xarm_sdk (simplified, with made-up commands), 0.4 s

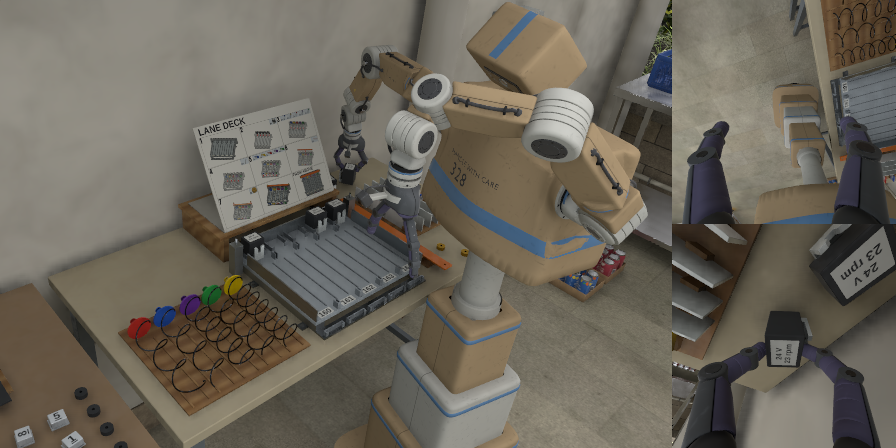R -55 -770 68, -17 -20 -97, 75 -66 0, 36, tips 0 -26 146, 0 26 146. L 394 111 430, 0 0 -100, 0 -100 0, 126, tips 0 75 146, 0 -74 147. Base. Camera 995 872 1105, -44 -71 -55, -88 47 9
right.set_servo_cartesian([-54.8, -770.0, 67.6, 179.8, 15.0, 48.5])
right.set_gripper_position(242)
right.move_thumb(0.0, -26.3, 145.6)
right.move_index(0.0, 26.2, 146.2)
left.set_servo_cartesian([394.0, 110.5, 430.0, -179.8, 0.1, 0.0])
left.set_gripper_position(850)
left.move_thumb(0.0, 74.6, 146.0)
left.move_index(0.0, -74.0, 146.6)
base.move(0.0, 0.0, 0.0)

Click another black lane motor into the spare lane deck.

right.set_servo_cartesian([-45.8, -754.3, 134.6, 179.8, 15.1, 56.0])
right.set_gripper_position(144)
right.move_thumb(0.0, -7.4, 139.2)
right.move_index(0.0, -2.3, 135.6)
left.set_servo_cartesian([393.5, 111.7, 430.1, -179.9, 0.1, 0.0])
